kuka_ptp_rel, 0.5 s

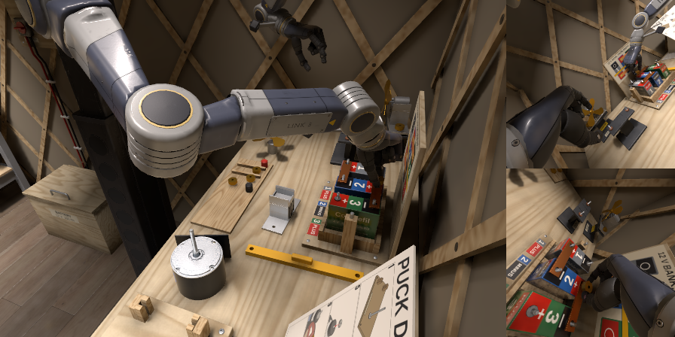R joints 21 64 -87 64 83 -43 -56, 590 1 136, 31 -3 -95, 10 100 0, 9, tips 15 30 124, 15 63 125, 7 45 62, -11 43 56, -22 42 51. L joints 20 99 131 116 -59 -116 -164, 364 346 260, 48 -21 -85, -78 35 -52, 31, tips 15 -15 125, 15 -78 125, 6 -43 74, -10 -41 66, -22 -39 59. Torso joints 711. Base. Camera 579 -625 574, -34 75 -57, 92 38 -5

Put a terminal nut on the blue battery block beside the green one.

R: PTP_REL {A1 -2.35, A2 -6.07, A3 3.95, A4 8.28, A5 -41.68, A6 -5.37, A7 52.53}
R: GRIP(0.0)
L: PTP_REL {A1 -0.03, A2 0.08, A3 -0.04, A4 -0.02, A5 -0.02, A6 0.05, A7 0.11}
L: GRIP(30.3)
